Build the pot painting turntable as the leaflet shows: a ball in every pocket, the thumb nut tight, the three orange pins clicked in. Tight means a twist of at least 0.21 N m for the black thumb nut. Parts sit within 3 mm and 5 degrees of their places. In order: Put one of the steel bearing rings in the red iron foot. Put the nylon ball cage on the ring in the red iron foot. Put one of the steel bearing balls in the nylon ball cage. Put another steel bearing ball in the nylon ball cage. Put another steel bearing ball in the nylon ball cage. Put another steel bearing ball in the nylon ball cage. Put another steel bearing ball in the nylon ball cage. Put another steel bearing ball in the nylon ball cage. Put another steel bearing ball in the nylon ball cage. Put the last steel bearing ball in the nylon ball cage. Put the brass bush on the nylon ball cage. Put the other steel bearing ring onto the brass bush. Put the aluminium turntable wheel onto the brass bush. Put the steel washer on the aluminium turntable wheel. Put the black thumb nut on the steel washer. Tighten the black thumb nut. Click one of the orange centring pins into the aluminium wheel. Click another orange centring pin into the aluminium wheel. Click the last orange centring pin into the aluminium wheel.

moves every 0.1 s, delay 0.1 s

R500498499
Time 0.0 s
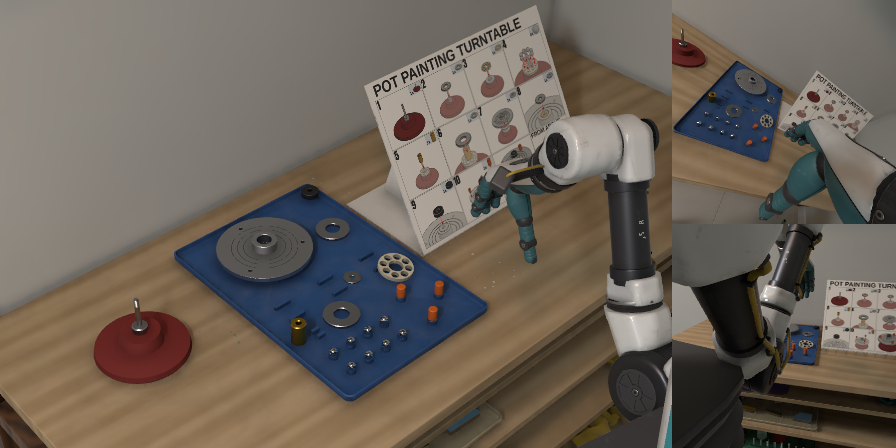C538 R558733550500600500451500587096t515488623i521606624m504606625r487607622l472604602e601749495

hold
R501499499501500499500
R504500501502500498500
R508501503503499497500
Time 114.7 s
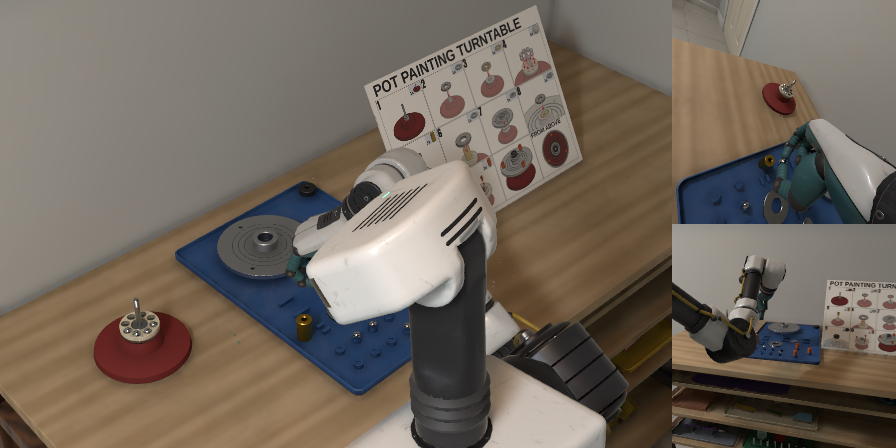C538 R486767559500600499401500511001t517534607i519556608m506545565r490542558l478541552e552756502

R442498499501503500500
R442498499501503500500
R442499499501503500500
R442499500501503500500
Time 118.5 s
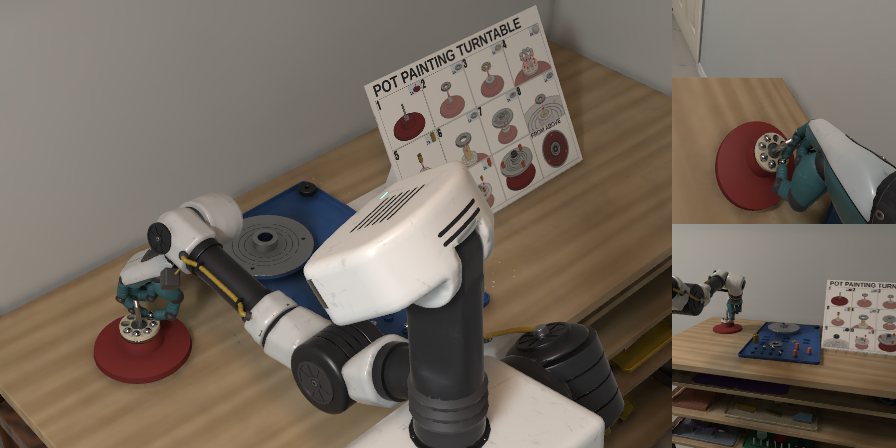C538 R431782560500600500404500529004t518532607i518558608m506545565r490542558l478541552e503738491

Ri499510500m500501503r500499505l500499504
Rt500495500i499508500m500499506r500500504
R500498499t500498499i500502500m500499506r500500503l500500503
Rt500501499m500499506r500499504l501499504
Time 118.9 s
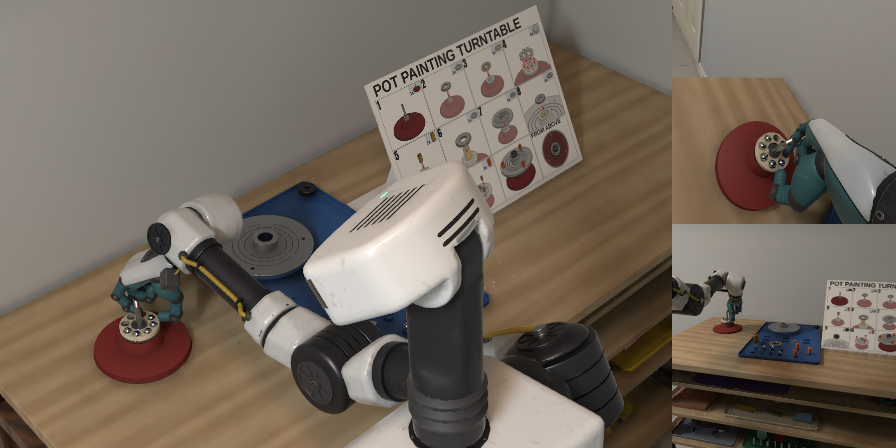C538 R431782560500600500404500529015t518525607i517567608m506544572r490541563l478540557e503738491

Rt500506498i501495498m500500502r500499503l501499502
R503498497t500511497i501491497m500500498r500500499l501500499
R509498494t501514495i502488494r500500497
R514498491i501491497m500500497l501500497
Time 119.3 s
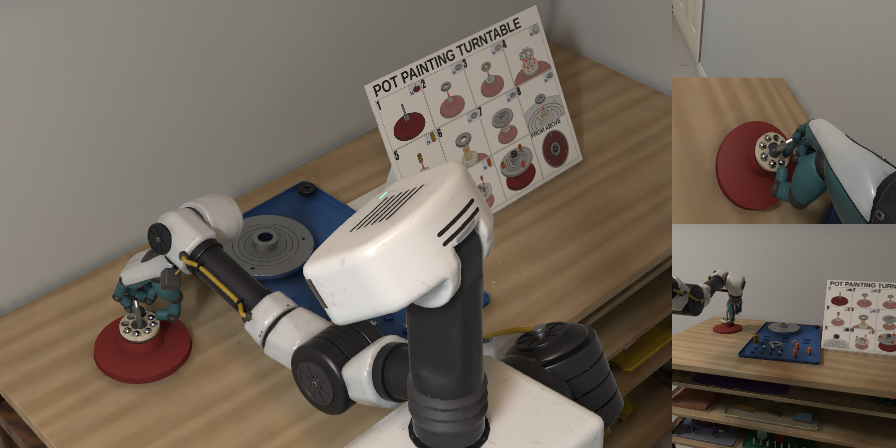C538 R432782559500600500404500529001t518535604i519559605m506544571r490541563l479540557e504740491

R516498490t500494503i499506503m500500502r500500502l500500502
R512492492r500499503l500500502
R506482496r500500502l500500502
R505468498i499504501m500500502r500500502l500500502
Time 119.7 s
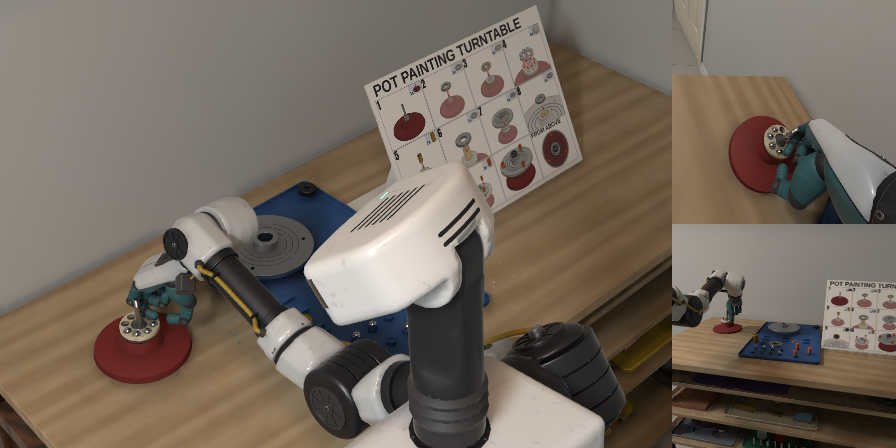C538 R437780556500600500404500529008t518530606i518564607m506544573r490540565l479539558e506746488

R508456499
R519454499
R532459500500501500500
R545471501i500499500
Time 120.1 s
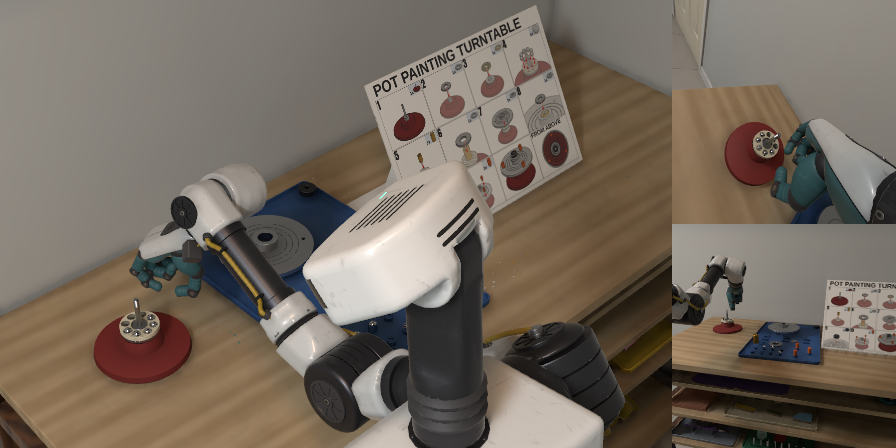C538 R446762557500600501405499530010t518529607i517565608m506543574r490540566l479539560e508745491

R553484501499502500500
R556494501
R557498501499501499500
R557498501500501499500
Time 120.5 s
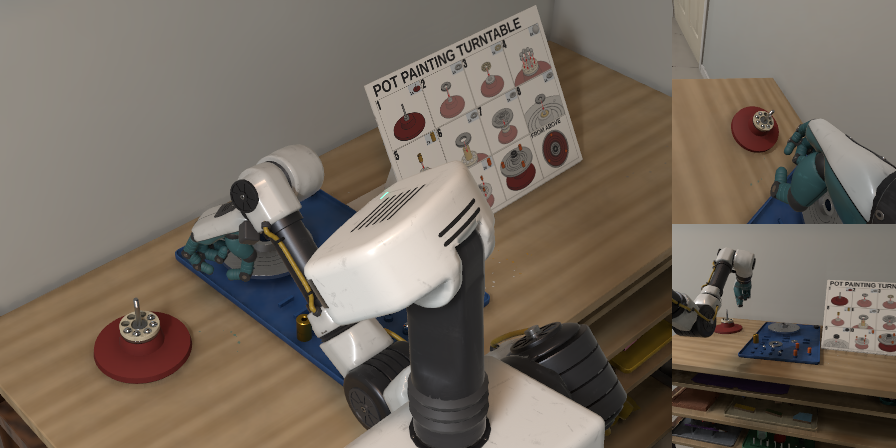C538 R468760558500600501405500532010t518529607i518565608m506543574r490540566l479539560e523753495

R557499501
R558500501499502500500
R557499501499502500500
R556499501
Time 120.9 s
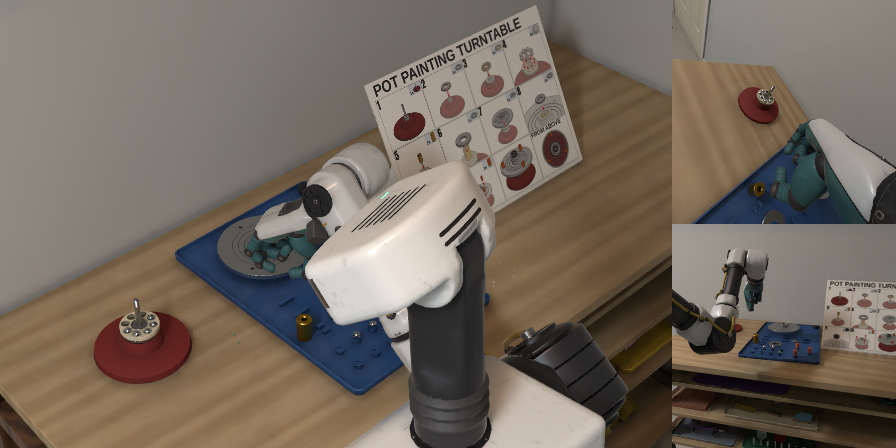C538 R487760559500600500406500534010t518529607i518565608m506543574r490540566l479539560e548758500

R554498501500501500500
R547498501
R537498500499501500500
R522498499
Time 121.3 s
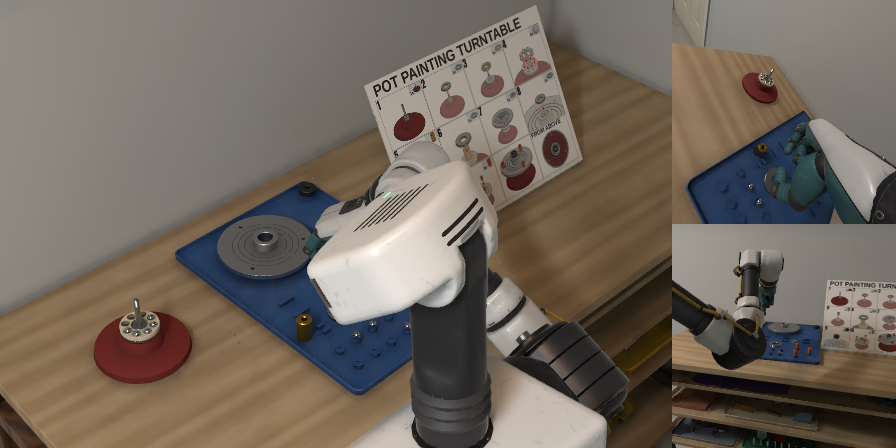C538 R506760559500600500406500535010t518529607i518565608m506543574r490540566l479539560e577751503

R510498499
hold
hold
hold
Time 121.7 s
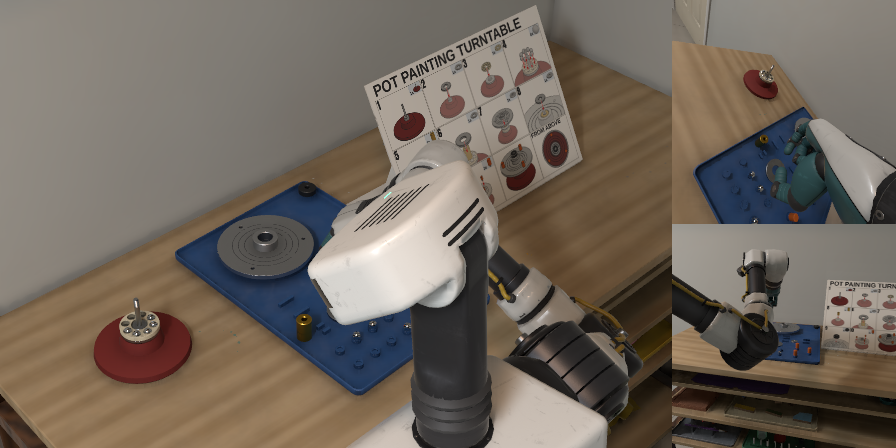C538 R508760559500600500406500535010t518529607i518565608m506543574r490540566l479539560e582749503

hold
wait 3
R500511499
R500525499
R500542499
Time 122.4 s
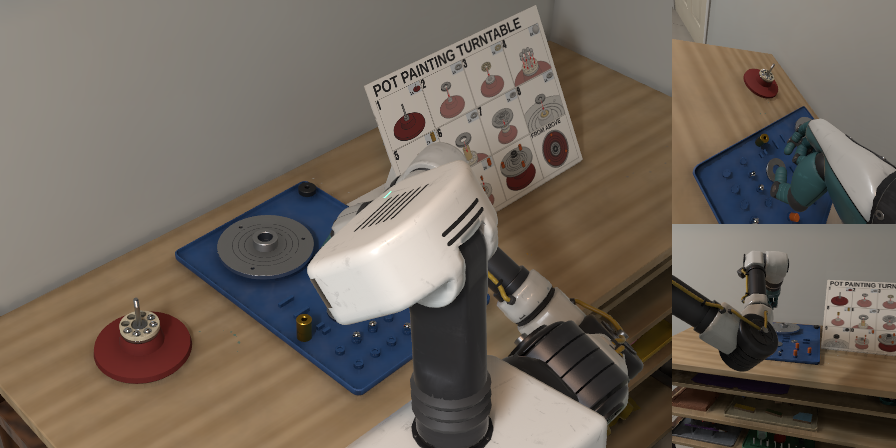C538 R508765560500600500407500535010t518529607i518565608m506543574r490540566l479539560e582751502

R500550499
R500548499
R500541499
R500531499
